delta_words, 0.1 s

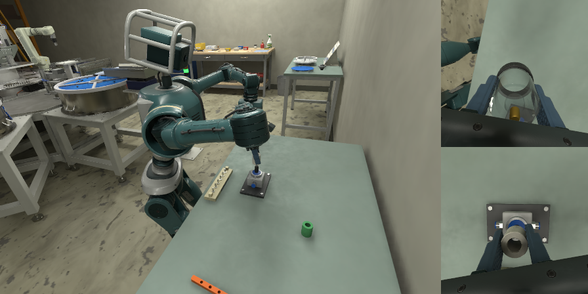R 124 511 802, 25 97 -4, -14 0 -99, 32. L 122 468 1058, 0 100 0, 96 0 -27, 54. Base. Camera 645, -3 49 87, 100 5 0

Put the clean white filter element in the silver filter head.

R right 1 down 7 close 32 L right 0 close 10
